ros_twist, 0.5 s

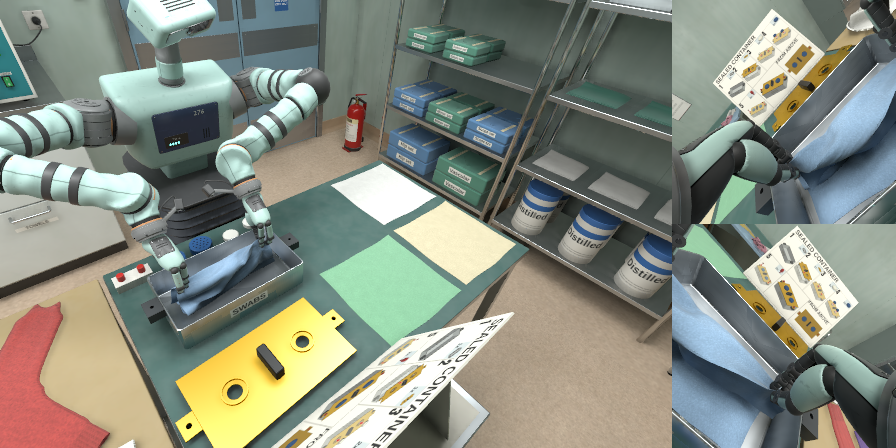R 570 -226 919, 10 0 -100, 100 1 10, 0, tips 11 32 103, 18 41 105, 3 45 103. L 565 -30 927, 12 0 -99, -99 -1 -12, 0, tips 13 -32 105, 17 -42 105, 3 -40 106. Base. Camera 1123 -320 1517, -56 52 -65, 64 76 6

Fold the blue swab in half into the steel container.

right_twist: {linear: {x: 0.019, y: -0.001, z: -0.010}, angular: {x: 0.01, y: -0.06, z: 0.00}}
right_gripper: {position: 0.000}
right_thumb: {thumb_x: 0.000, thumb_y: 0.000, thumb_z: 0.000}
right_index: {index_x: 0.000, index_y: 0.000, index_z: 0.000}
right_middle: {middle_x: 0.000, middle_y: 0.000, middle_z: 0.000}
left_twist: {linear: {x: 0.021, y: 0.001, z: -0.011}, angular: {x: 0.00, y: -0.05, z: 0.00}}
left_gripper: {position: 0.000}
left_thumb: {thumb_x: 0.000, thumb_y: 0.000, thumb_z: 0.000}
left_index: {index_x: 0.000, index_y: 0.000, index_z: 0.000}
left_middle: {middle_x: 0.000, middle_y: 0.000, middle_z: 0.000}
cmd_vel: {linear: {x: 0.000, y: 0.000}, angular: {z: 0.000}}
